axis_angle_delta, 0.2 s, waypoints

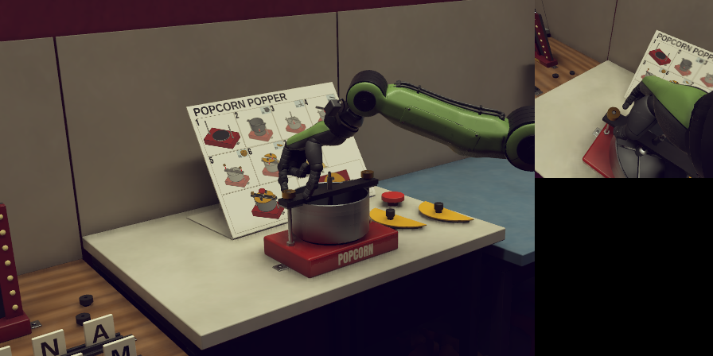R 730 -326 146, 23 18 -96, 73 -68 4, 25, tips 14 19 124, 15 75 125, 6 44 74, -10 40 66. Base. Camera 696 897 528, 7 -96 -28, -100 -6 -5

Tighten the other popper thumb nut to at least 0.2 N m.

position: 0.4 0.2 0.0; rotation: -0.47 0.43 0.77 6.6; gripper: 2.6; thumb: 0.0 -0.1 0.0; index: 0.0 0.0 0.0; middle: 0.0 0.0 0.0; ring: 0.0 0.0 0.0
base: 0.0 0.0 0.0
